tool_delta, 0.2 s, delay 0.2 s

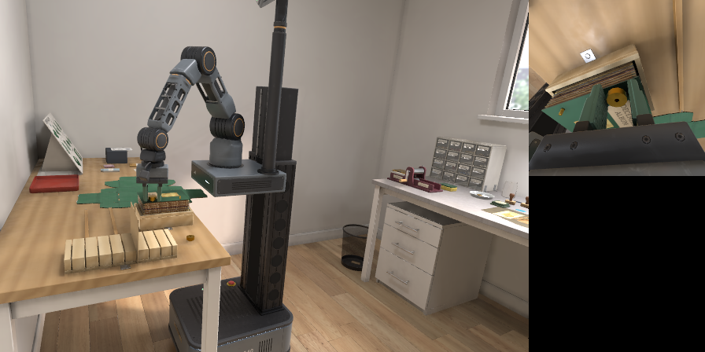R -339 354 1078, 0 100 -1, -97 0 -26, 30. Base. Camera 460, 2 23 97, 100 -8 0

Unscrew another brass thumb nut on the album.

R500500500500500604500 B500500500
